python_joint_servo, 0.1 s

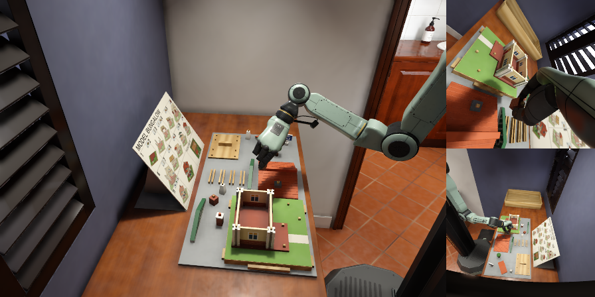R joints 11 7 102 40 -90 -92, 577 37 139, 35 -2 -94, 15 99 4, 9, tips 20 36 148, 21 73 150, 8 54 76, -13 51 68. Torso joints 811. Base. Camera 419 915 809, 27 -78 -57, -95 -32 -1
arm.servo_j([0.196, 0.129, 1.786, 0.695, -1.578, -1.597])
arm.gripper.move(0.009)
arm.move_thumb(0.020, 0.036, 0.148)
arm.move_index(0.021, 0.073, 0.150)
arm.move_middle(0.008, 0.054, 0.076)
arm.move_ring(-0.013, 0.051, 0.068)
torso.move(0.811)
base.move(0.000, 0.000, 0.000)

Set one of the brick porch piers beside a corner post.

arm.servo_j([0.103, 0.092, 1.872, 0.683, -1.605, -1.537])
arm.gripper.move(0.000)
arm.move_thumb(0.021, 0.050, 0.144)
arm.move_index(0.023, 0.059, 0.145)
